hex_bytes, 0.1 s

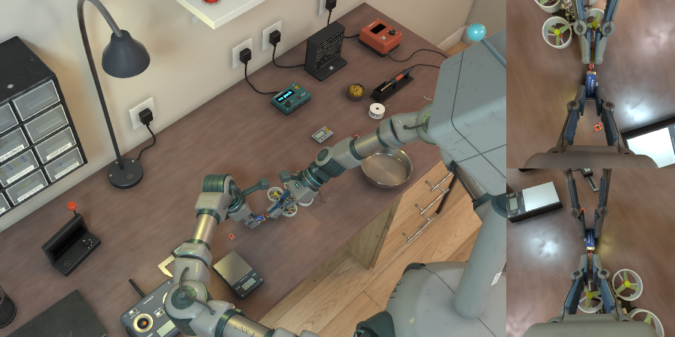R 73 1347 852, -67 68 -28, -39 0 92, 6. L 9 1347 825, 37 92 15, 38 0 -92, 16. Base. Camera 1371, 1 80 60, 100 -1 0

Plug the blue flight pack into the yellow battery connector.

800800800800800800C93800800800800800800DD9800800800
